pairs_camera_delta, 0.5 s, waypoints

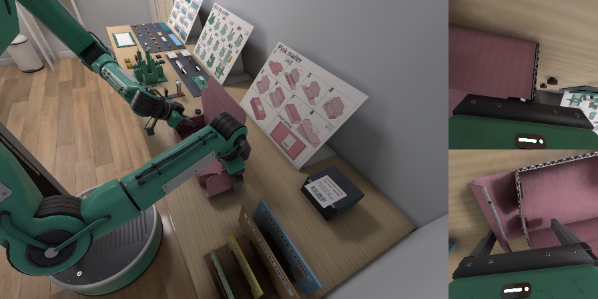R 13 73 666, 2 56 83, -45 -73 51, 110. L -124 -106 820, 64 22 74, -45 -68 58, 9. Base. Camera 569, 5 -68 -74

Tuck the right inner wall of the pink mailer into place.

R: position x=-10 y=-38 z=-12 rotation rx=+13.8 ry=+8.4 rz=-3.2 | L: position x=+1 y=+7 z=+9 rotation rx=-0.1 ry=+0.2 rz=+0.4 grip=-9 | base forward=+0 left=+0 turn_left=+0.0
